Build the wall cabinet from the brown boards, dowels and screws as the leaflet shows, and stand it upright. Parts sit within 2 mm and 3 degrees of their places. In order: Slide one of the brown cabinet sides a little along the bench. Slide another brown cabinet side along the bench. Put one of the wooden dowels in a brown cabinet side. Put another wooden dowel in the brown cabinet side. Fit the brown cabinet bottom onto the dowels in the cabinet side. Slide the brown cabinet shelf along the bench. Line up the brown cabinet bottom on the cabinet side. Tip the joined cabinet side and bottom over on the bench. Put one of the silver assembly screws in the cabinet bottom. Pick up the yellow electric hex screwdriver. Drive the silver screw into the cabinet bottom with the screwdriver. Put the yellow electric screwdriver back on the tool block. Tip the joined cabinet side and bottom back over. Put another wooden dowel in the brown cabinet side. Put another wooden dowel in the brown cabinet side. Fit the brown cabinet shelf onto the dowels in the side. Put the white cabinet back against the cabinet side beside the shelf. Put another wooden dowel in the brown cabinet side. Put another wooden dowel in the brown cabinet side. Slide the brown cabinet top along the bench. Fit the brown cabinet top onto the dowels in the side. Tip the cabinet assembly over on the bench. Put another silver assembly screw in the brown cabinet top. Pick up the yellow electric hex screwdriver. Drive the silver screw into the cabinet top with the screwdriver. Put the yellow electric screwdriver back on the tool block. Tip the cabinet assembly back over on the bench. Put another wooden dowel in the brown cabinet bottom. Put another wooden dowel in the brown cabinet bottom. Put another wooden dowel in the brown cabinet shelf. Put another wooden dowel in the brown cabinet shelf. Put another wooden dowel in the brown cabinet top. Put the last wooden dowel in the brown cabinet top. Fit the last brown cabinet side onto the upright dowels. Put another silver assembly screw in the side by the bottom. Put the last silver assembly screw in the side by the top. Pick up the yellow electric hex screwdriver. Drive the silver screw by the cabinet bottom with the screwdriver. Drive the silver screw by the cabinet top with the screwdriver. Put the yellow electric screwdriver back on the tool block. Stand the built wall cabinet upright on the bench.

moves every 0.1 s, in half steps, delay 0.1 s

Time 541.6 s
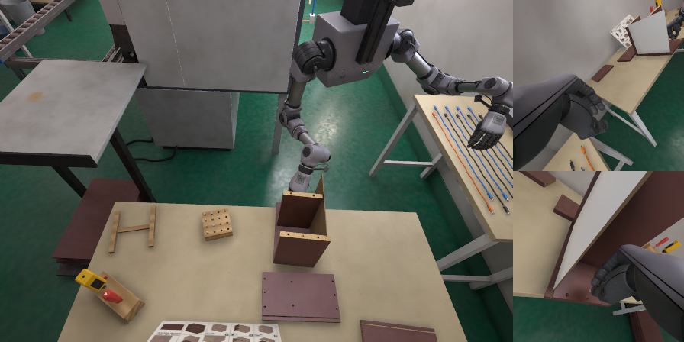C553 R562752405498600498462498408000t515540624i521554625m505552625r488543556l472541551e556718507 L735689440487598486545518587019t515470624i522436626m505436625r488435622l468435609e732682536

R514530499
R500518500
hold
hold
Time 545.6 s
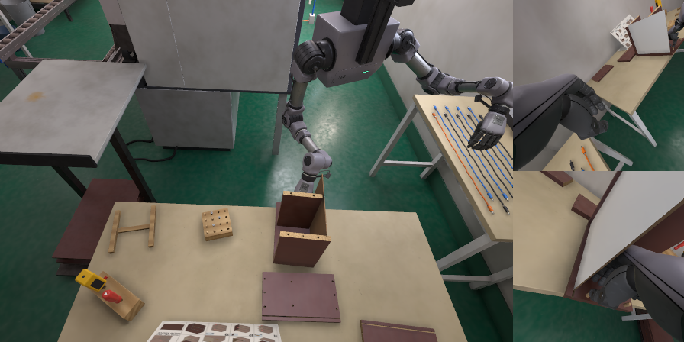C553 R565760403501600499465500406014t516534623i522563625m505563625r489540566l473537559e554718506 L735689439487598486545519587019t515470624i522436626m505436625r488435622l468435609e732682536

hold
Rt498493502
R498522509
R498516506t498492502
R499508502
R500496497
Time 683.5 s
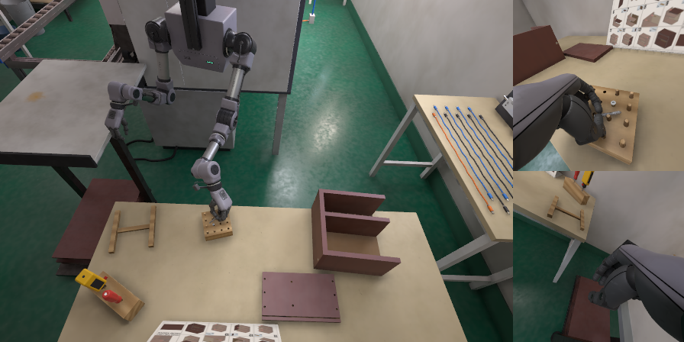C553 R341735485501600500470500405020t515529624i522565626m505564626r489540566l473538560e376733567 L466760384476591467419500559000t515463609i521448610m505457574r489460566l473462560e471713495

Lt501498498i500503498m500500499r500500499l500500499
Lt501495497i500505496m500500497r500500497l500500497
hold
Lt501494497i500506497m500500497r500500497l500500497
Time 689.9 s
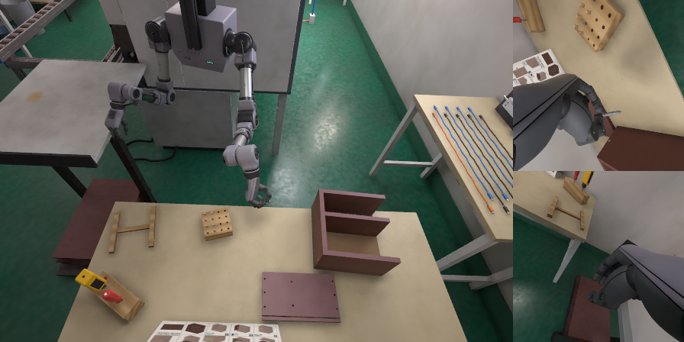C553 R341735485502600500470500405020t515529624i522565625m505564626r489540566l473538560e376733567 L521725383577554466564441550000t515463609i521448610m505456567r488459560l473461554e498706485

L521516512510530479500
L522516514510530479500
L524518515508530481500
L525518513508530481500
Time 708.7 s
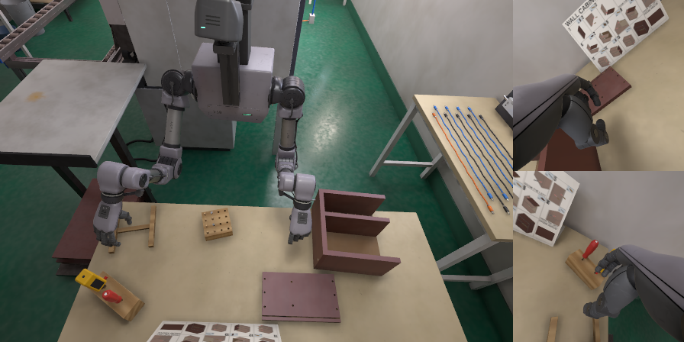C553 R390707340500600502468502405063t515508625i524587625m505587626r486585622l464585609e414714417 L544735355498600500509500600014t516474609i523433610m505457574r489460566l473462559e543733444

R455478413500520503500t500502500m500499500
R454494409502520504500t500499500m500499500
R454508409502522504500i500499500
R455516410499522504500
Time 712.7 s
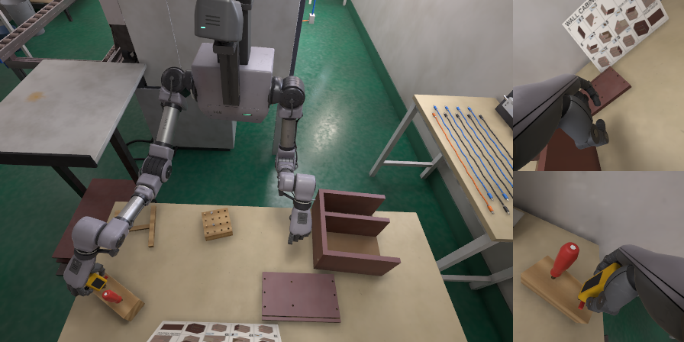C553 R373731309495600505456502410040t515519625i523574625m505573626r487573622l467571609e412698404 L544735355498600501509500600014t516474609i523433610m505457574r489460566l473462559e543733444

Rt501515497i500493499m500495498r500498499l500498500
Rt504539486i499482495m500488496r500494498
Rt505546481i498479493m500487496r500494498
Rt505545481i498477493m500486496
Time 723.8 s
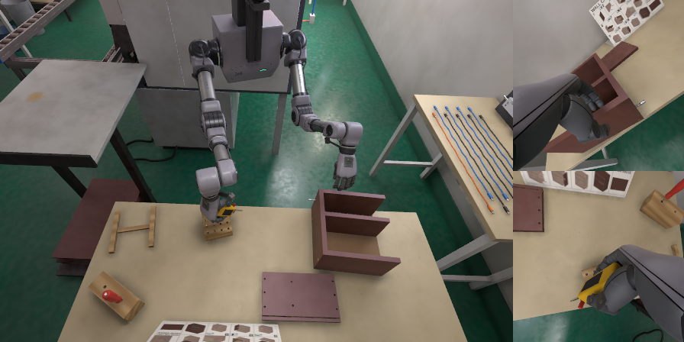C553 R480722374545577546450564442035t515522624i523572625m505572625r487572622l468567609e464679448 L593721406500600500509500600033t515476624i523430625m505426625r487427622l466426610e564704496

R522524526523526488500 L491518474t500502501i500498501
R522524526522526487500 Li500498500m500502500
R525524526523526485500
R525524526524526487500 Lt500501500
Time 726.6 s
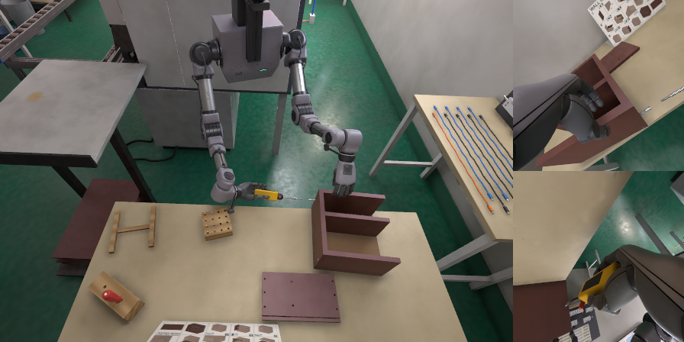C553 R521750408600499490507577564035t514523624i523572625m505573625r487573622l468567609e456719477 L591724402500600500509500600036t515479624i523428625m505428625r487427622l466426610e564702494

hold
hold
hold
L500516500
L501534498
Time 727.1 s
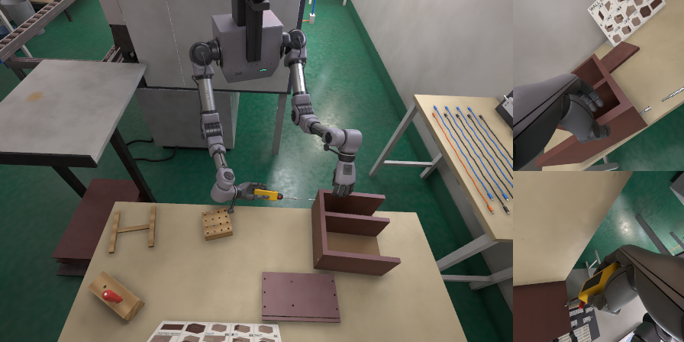C553 R521750408600500490507577564035t514523624i523572625m505573625r487573622l468567609e456719477 L591725402500600500509500600036t515479624i523428625m505428625r487427622l466426610e563703494

L500550500
L500556500
L500560500
L500558497
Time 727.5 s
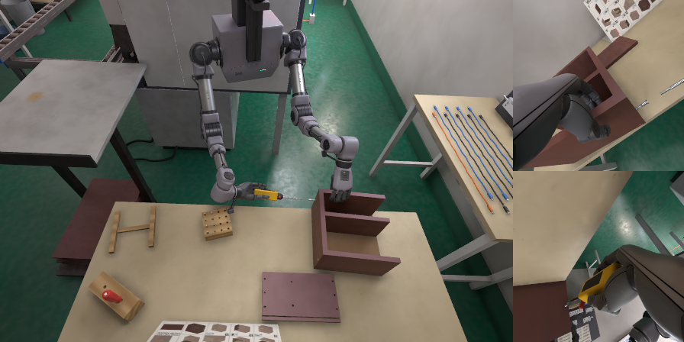C553 R521750408600500490507577564035t514523624i523572625m505573625r487573622l468567609e456719477 L592736402500600500509500600036t515479624i523428625m505428625r487427622l466426610e563706497

L498552499
L500536500
L501520498
L501506498
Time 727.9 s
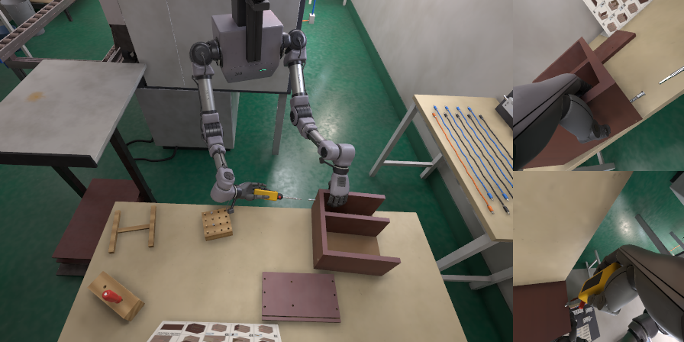C553 R521750408600500490507577564035t514523624i523572625m505573625r487573622l468567609e456719477 L592745402500600500509500600036t515479624i523428625m505428625r487427622l466426610e563707498

hold
Lt500498500i500501500m500502500r500502500l500501500
Lt500495500i500504500m500505500r500505500l501504500
Lt500495500m500505500r500505500
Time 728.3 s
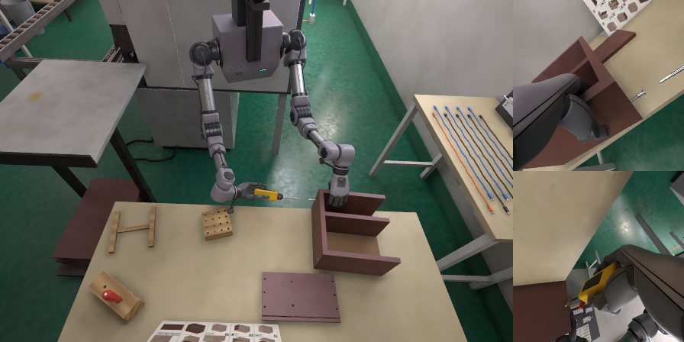C553 R521750408600500490507577564035t514523624i523572625m505573625r487573622l468567609e456719477 L592745402500600500509500600032t515477624i523429625m505430625r487429622l467428610e563707498

Lt500495500i500504500m500505500r500505500l501504500
Lt500496500i500504500m500505500r500505500l501505500
Rt510555468i497467486r500491498 Lt500496500i500504500m500505500r500505500l501505500
Lt500496500i500504500m500505500r500505500l501506500
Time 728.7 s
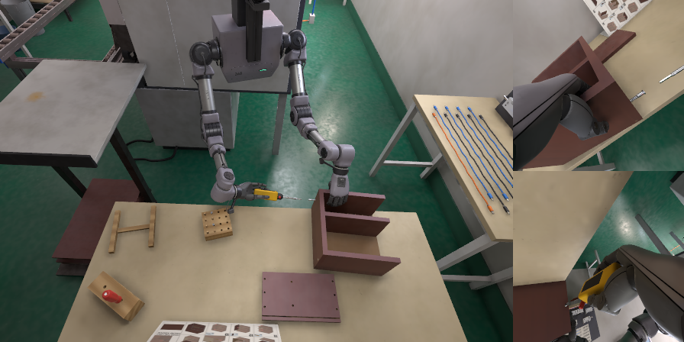C553 R521750408600500490507577564035t515523624i523572625m505573625r487572622l468567609e456719477 L592745402500600500509500600021t515471624i522434625m505437625r488436622l468434610e563707498

Lt500496500i500504500m500505500r500505500l501506500
Lt500496500i500504500m500501500r500505500l501506500
Lt500501500i500504500r500501500l501506500
Li500505500m500500499l500502499
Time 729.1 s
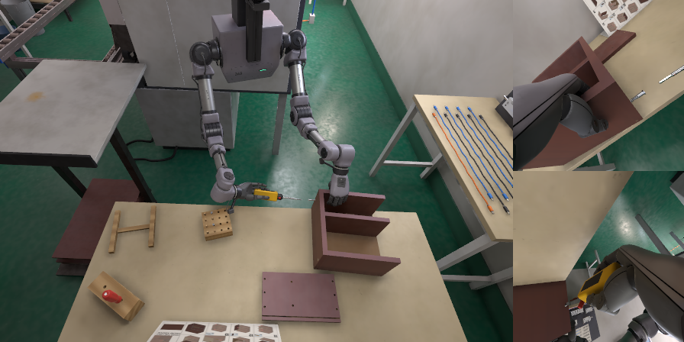C553 R521750407600500490507577564035t516523624i523573625m505573625r487572622l468567609e456719477 L591744402500600500510500600017t515470625i522439626m505438626r488439622l469440610e563707498

Lt501487496i500505498m500505498r500503499l501503499
L500502503500500500500t504464484i499516493m500511495r500506498l501504499
Lt508449468i498527486m500517492r501509497l500504499
Lt510446462i498530484m500518491r501510496l500505499
Ll500506499
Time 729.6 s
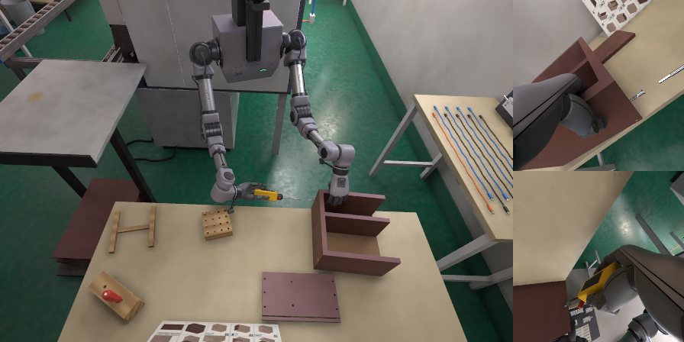C553 R521750408600500490507577564035t516523624i523573625m505573625r487572622l468567609e456719477 L591745402500600500510500599011t514466624i522440625m505440625r488439622l469440610e563707498

Lm500518491l500506499
Ll500506498
Rt507555469i497466486r500491498 Ll500506498
hold
Ll500505499
L502504504
L502510507
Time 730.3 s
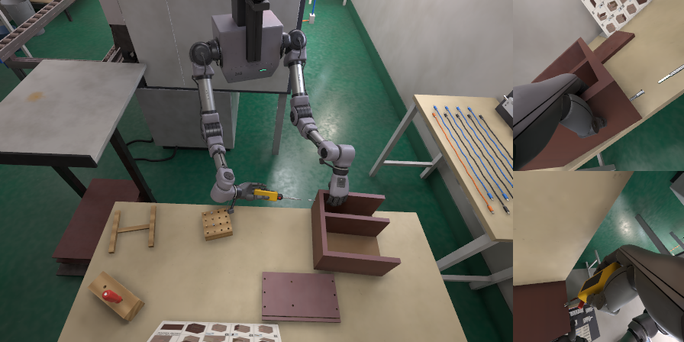C553 R521750407600500490507577564035t516523624i523572625m505573625r487572622l468567609e456719477 L591745402500600500510500599011t514466624i522440625m505440625r488440622l469440609e563707498

L501514508
L499518510
L500520513
L500522513
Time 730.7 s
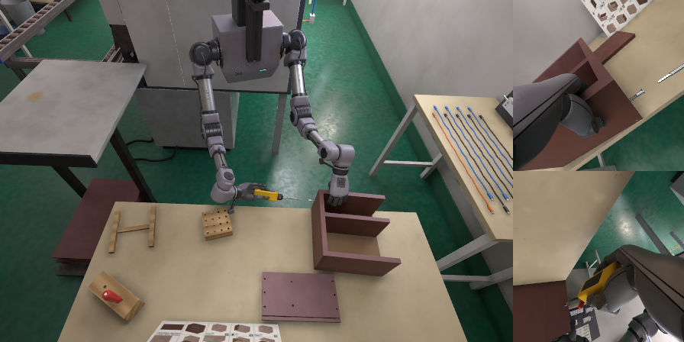C553 R521750407600499490507577563035t516523624i523572625m505573625r487572622l468567609e456719477 L591745402500600499510501599011t514466624i522440625m505439625r488439622l469440609e563708499

hold
hold
R509498502
R520496501
R528496498
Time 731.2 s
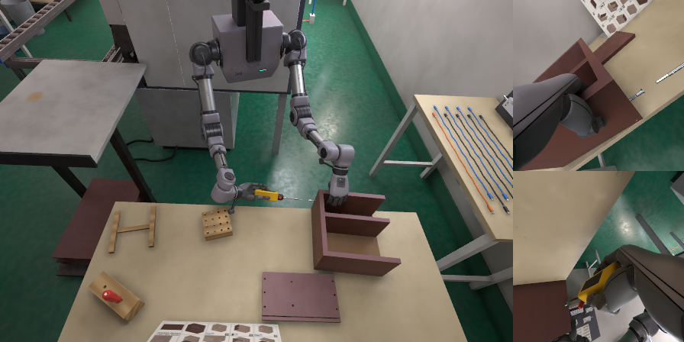C553 R523750407600499490507577564035t516523624i523572625m505573625r487572622l468567609e457718477 L591745402500600499510501599011t514466623i522440625m505439625r488440622l469440609e563708499

R529496496
R524496499 L500522513
R514498502
R507500504
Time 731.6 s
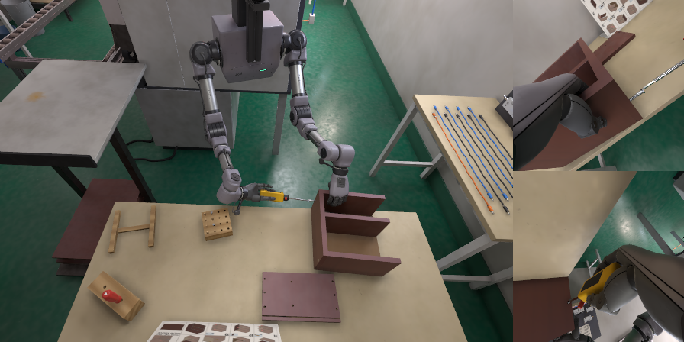C553 R528749406600500490507577564035t516523624i523572625m505573625r487572622l468567609e461716475 L591745402500600498510502599011t514465623i522440625m505439625r488439622l469440609e563708499

R507500504
R506500505 Lt511449463r501510496l500505499
R507498504 Ll500506499
R509498505 Ll500506499
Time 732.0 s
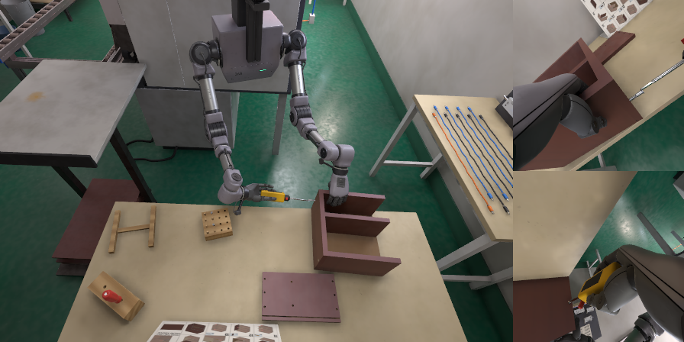C553 R529749405600500490506577563035t516522624i523572625m505573625r487572622l468567609e462716475 L591745402500600498510501599011t515465623i522440625m505439625r488439622l469440610e563708499

R512498505 Lm500519491l500506499
R513498506 Ll500506498
R516498506t507555469r500491498 Ll500506498
Ll500506498
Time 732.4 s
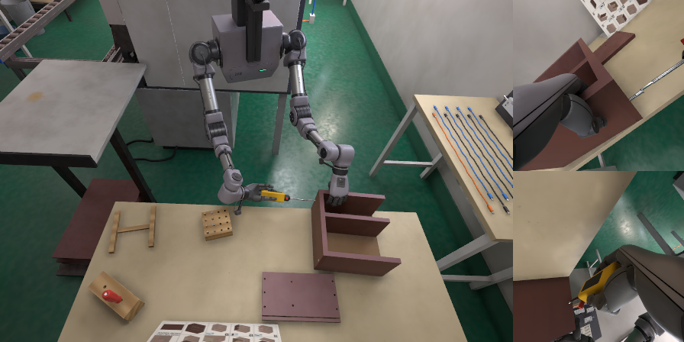C553 R529749405600500490506577564035t515522624i523572625m505573625r487572622l468567609e462716475 L591745402501600498511502599011t515465623i522440625m505439625r488440622l469440609e563708499

R517496504 Ll500505499
Ll500504499
Ll500504499
Ll500505499
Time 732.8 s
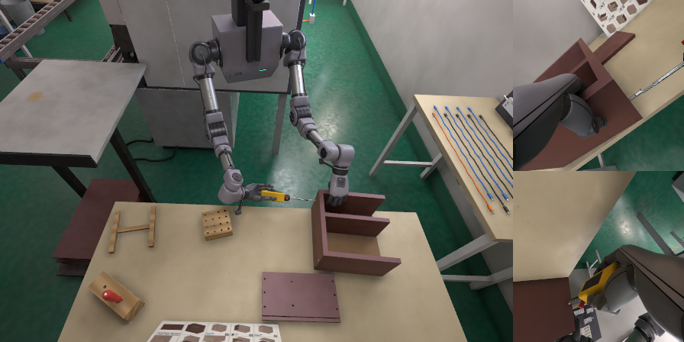C553 R529749406600501491505577564035t515522624i523572625m505572625r487572622l468567609e462715474 L591745402500600498510502599011t515465623i522440625m505439625r488439622l469440609e563708499

Lt510449464l500505499
Ll500505499
Ll500505499
Ll500505499
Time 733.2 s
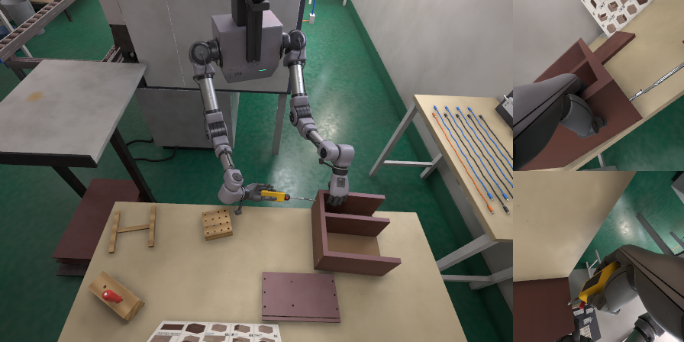C553 R529749406600501491505577564035t515522624i523572625m505572625r487572622l468567609e462715474 L591745402500600498510502599011t515465623i522440625m505439625r488439622l469440609e563708499

Ll500505499
Ll500505499
Ll500505499
R513498506 Ll500505499
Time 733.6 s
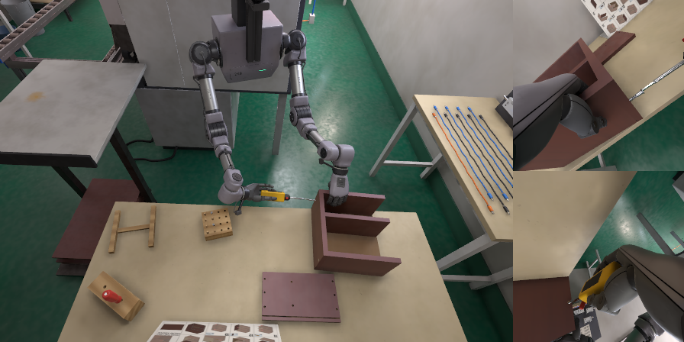C553 R529749405600500491506577563035t515522624i523572625m505572625r487572622l468567609e462715474 L591745402500600498510502599011t515465623i522440625m505439625r488439622l469440609e563708499

R509498505 Ll500505499
R503500505 Ll500505499
R499500504 Ll500505499
R491502505 Ll500505499
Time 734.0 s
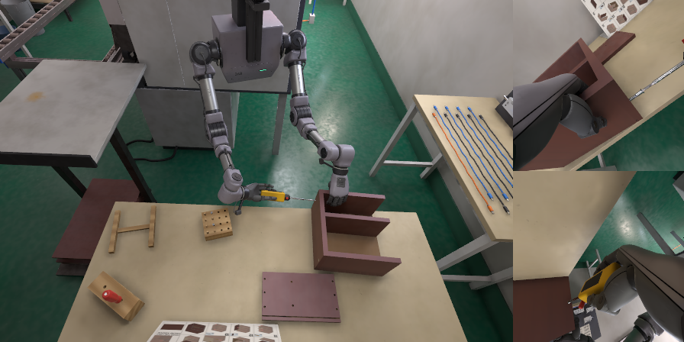C553 R529749406600500491506577564035t515522624i523572625m505572625r487572622l468567609e461716475 L591745402500600498510502599011t515465623i522440625m505439625r488439622l469440609e563708499

R482500503 Lm500519490l500505499
R472502505 Ll500505499
R466502506 Ll500505499
R468502507 Lt511449464l500505499
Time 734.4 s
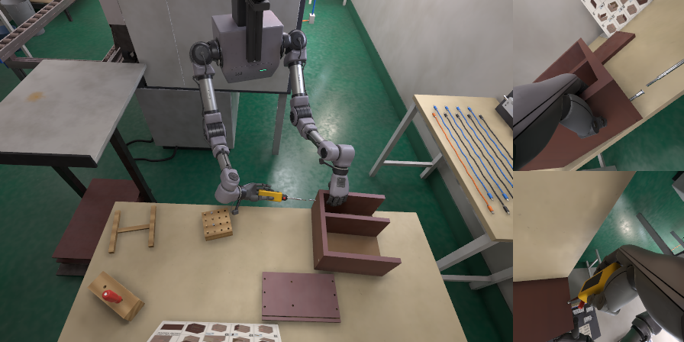C553 R524749406600500490507577563035t515522624i523572625m505572625r487572622l468567609e458717476 L591745402500600498510502599011t515465623i522440625m505439625r488440622l469440609e563708499

R476500506 Ll500505499
R488500505 Ll500505499
Ll500505499
Ll500505499
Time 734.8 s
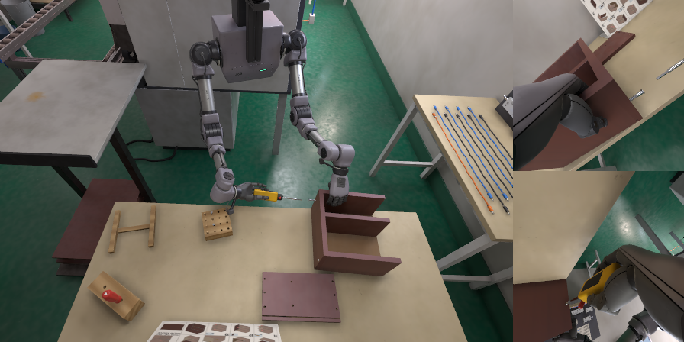C553 R521749406600499490507577563035t515522624i523572625m505572625r487572622l468567609e455718476 L591745402500600499511501599011t515465623i522440625m505440625r488440622l469440609e563708499

Ll500505499
Lt510449464l500505499
Ll500505499
Ll500505499
Ll500505499
Ll500505499
Lr501511496l500505499
R498502506 Ll500505499
R499504507 Ll500505499
R498504506 Ll500505499
Ll500505499
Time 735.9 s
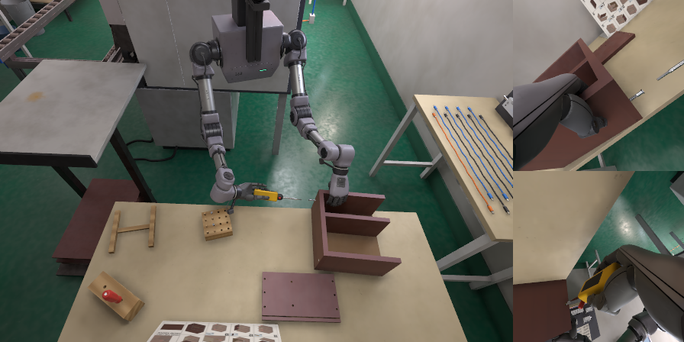C553 R521749407600499490507577563035t515522624i523572625m505572625r487572622l468567609e455718477 L591745402500600499511501599011t515465623i522440625m505440625r488440622l469440609e563708499

Ll500506499
Ll500506499
R506500505 Ll500506498
R515500504 Ll500506498
R525500505 Ll500506498
R531500503 Ll500505499
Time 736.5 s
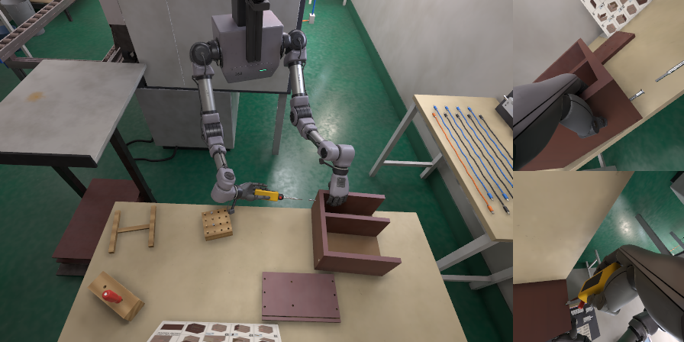C553 R523749407600499490507577564035t515522624i523572625m505572625r487572622l468567609e458718476 L591745402500600499511501599011t515466623i522440625m505440625r488440622l469440609e563708499

R529500503 Lr501511495l499504499
R517500504 Ll499504499
R507502504 Ll500505499
R505502504 Lr501510496l500505499
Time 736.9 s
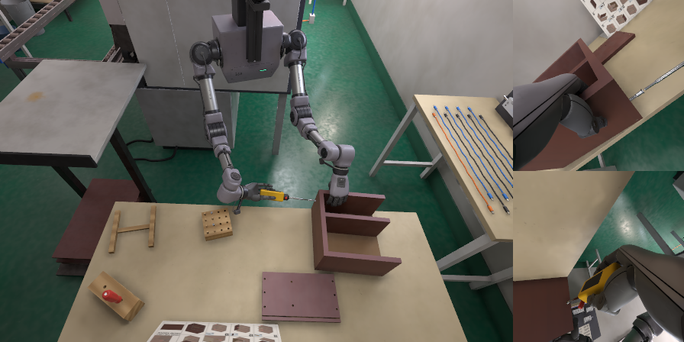C553 R528749406600499490507577563035t515522624i523572625m505572625r487572622l468567609e461717476 L591745402500600499511501599011t515465623i522440625m505440625r488440622l469440609e563708499

R506500505 Ll500505499
R506500505 Ll500505499
R505500504 Ll500505499
R507500504 Ll500505499
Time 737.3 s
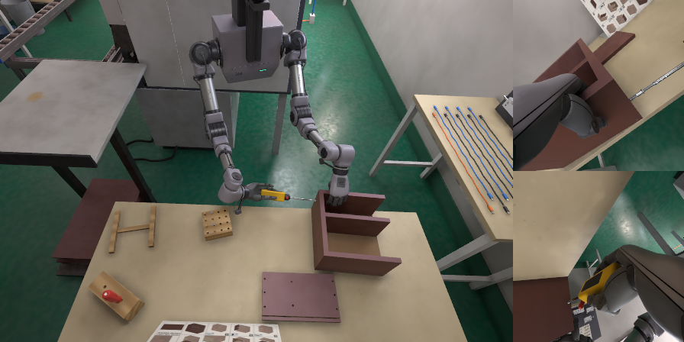C553 R529749406600500490506577563035t515522624i523572625m505572625r487572622l468567609e462716476 L591745402500600499511501599011t515465623i522440625m505440625r488440622l469440609e563708499

R509498505 Ll500505499
R512498505 Lt510449465l500505499
R513498506 Ll500505499
R512498505 Ll500505499
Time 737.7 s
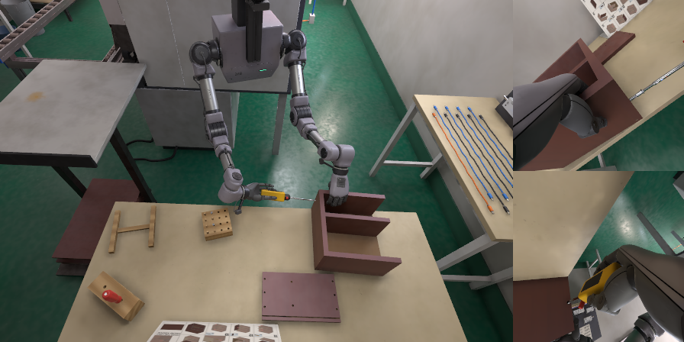C553 R530749406600500490506577564035t515522624i523572625m505572625r487572622l468567609e462716476 L591745402500600498511501599011t515465623i522440625m505440625r488440622l469440609e563708499

Ll500505499
Ll500505499
Ll500505499
Ll500505499
Ll500505499
Ll500506499
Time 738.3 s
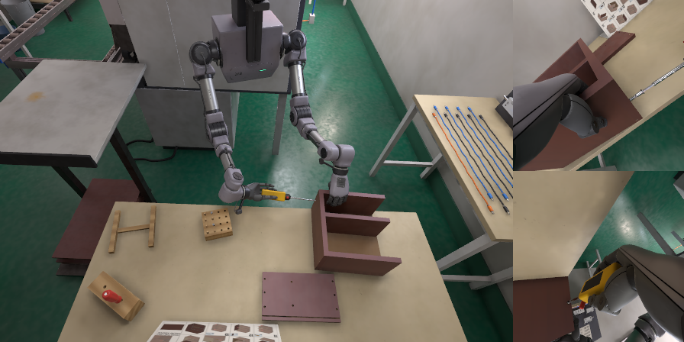C553 R530749406600500490506577563035t513522624i523572625m505573625r487573622l468567609e462716476 L591745402500600499511501599011t515466623i522440625m505440625r488440622l469440609e563708499

Ll500506499
Ll500506498
Ll500506498
R512498505 L495524512l500506498
R515498504 L491524514l499505499
R516498506 L487524513l499504499
R519496505 L483524511t510448462m500518492r501508497l500503500
L481524510
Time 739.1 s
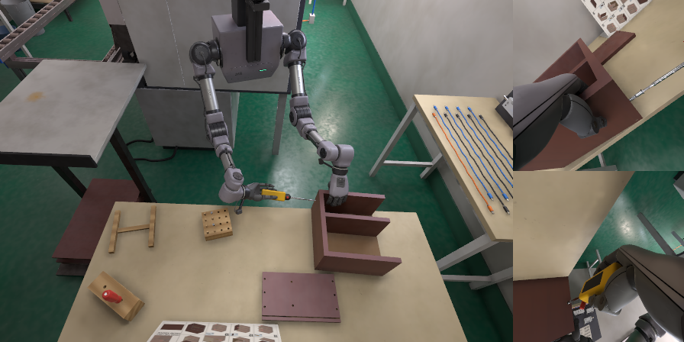C553 R530749406600500490506577563035t512522624i523572625m505573625r487573622l468567609e462716476 L591745402501600498510501600011t514465623i522440625m505439625r488439622l469440609e562708499

Rt511556467i497468488m500480493r501491498
L484524510m500518491l500505499
hold
hold
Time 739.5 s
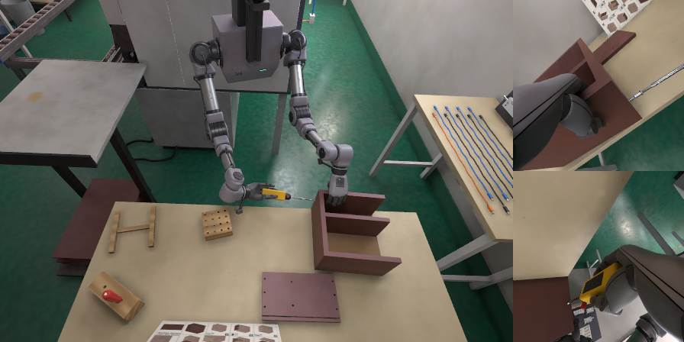C553 R530749407600500490506577563035t509523623i523571625m505574625r487575622l468567609e462716476 L591745402501600498509501600011t512465623i522439625m505439625r488439622l469439610e562708499

Rt513555468r501490498
R516496503
R517496504
R517496504
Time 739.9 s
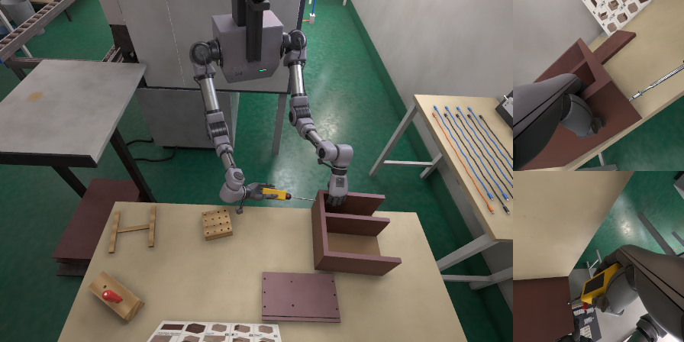C553 R531749406600501491506578563034t506523623i523571625m505575625r487577622l468567609e463716476 L591745402501600499509501600011t512465623i522440625m505439625r488439622l469439610e562708499

hold
R517496504r501490498
R520496504
hold
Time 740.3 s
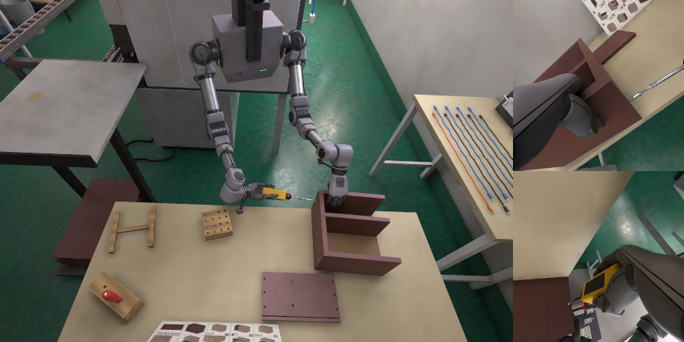C553 R531750406600501491505578563034t504524623i523570625m505575625r486578622l468567609e463716475 L591745402501600499509501600011t512465623i522440625m505439625r488439622l469439610e562708499

Rr501491498
L485524511
R519494505
R519494505
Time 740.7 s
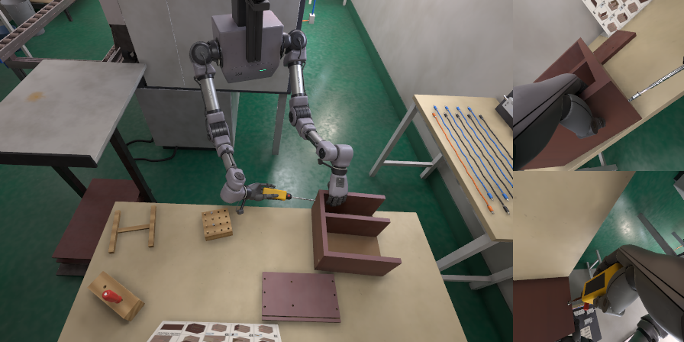C553 R531749406600501491505578563034t503524622i523570625m505575625r486578622l468567609e463716475 L591745402501600498509501600011t512465623i522439625m505439625r488439622l469439610e562708499

hold
R519496505 L483524511
hold
R518496507
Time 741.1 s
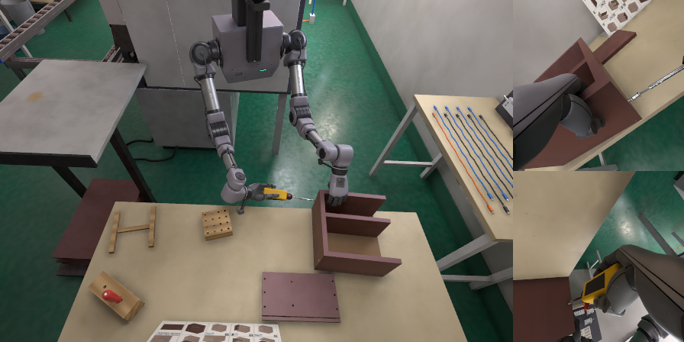C553 R532749406600501491505578563034t503524622i523570625m505575625r486578622l468567609e464715475 L591745402502600498509501600011t511465623i522439625m505439625r488438622l469439610e562708499

R518496507
R519496505
hold
R519494505
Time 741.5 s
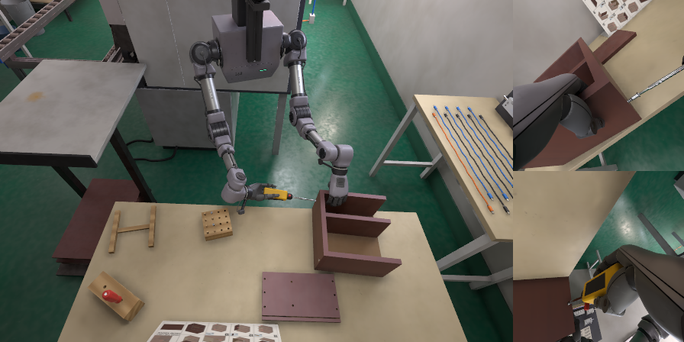C553 R532749406600501491505578563033t502524622i523570625m505576625r486579622l468567609e464715475 L591745401502600498509501600011t510465623i522439625m505439625r488438622l469438610e562708499

hold
R518496507
R518496507
R519496505
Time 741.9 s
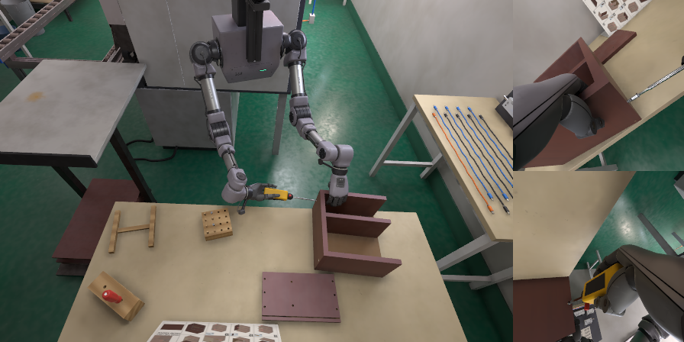C553 R533749406600501491505578563033t502524622i523570625m505576625r486579622l468567609e464715475 L591745402502600498509501600011t510465623i522439625m505439626r488438622l469438610e562708499

hold
Rt519554469r501491499
R518494507
hold
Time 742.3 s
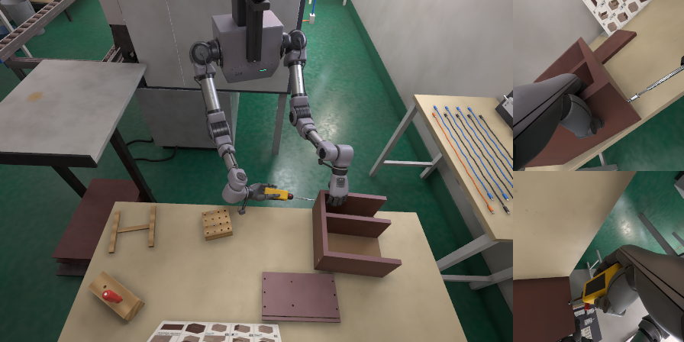C553 R533749406600501491505578563033t501524622i523570625m505576625r486579622l468567609e465715475 L591745401502600498509501600011t510465623i522439625m505439626r488438622l469438610e562708499

hold
hold
hold
hold
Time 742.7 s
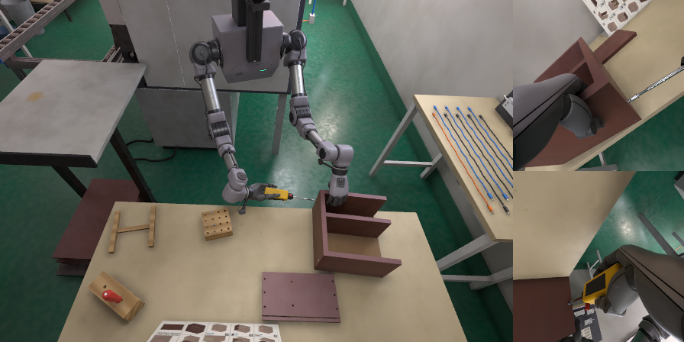C553 R533749406600501491505578563033t501524622i523570625m505576625r486579622l468567609e465715475 L591745402502600498509501600011t510465623i522439625m505439626r488438622l469438610e562708499

hold
hold
hold
R516496506
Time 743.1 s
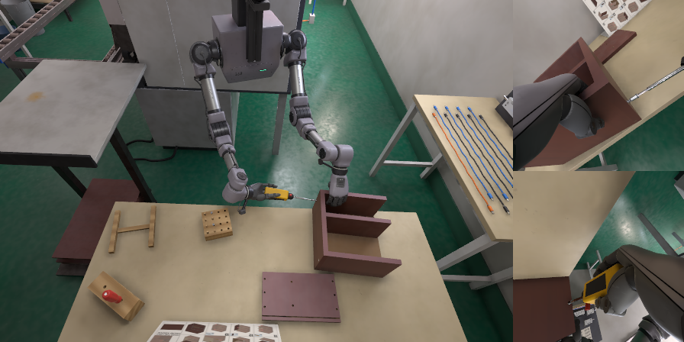C553 R533749406600501491505578563033t500524622i522569625m505576625r486579622l468567609e465715475 L591745402502600498509501600011t509465623i522439625m505439626r488438622l469438610e562708499

R517498504
R517498504504500493500
R519498503
R519498503502498494500
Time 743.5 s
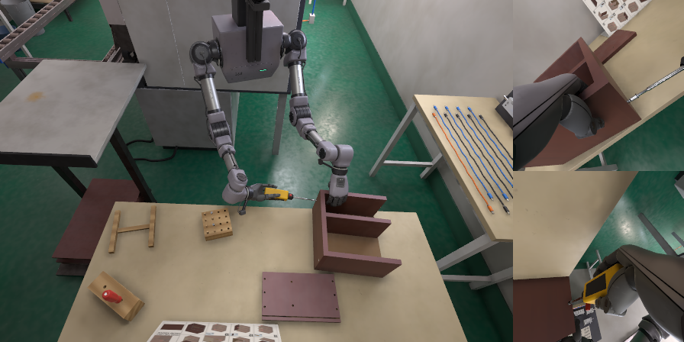C553 R533750406600500491505578563033t500524622i522569625m505576625r486580622l468567609e465714474 L591745402502600498509501600011t509465623i522439625m505439626r488438622l469438610e562708499

R519498503
R519498503504500493500
R520498504
R519496503504500495500
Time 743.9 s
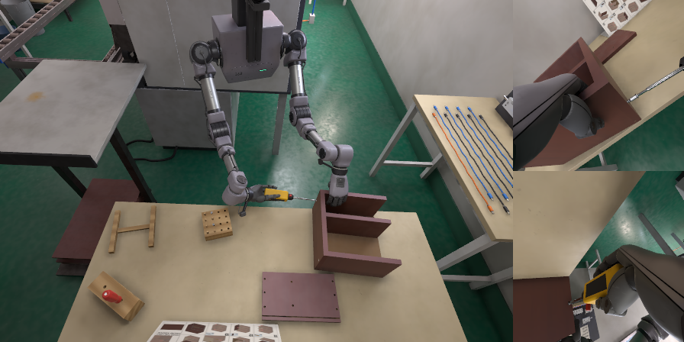C553 R533751405600498492506578563033t499524622i522569625m505576625r486580622l468567609e465713472 L591745402502600498509501600011t509465623i522439625m505439626r488438622l469438610e562708499

R519496503502498494500
R520496501
R520498501
R519496503505500494500
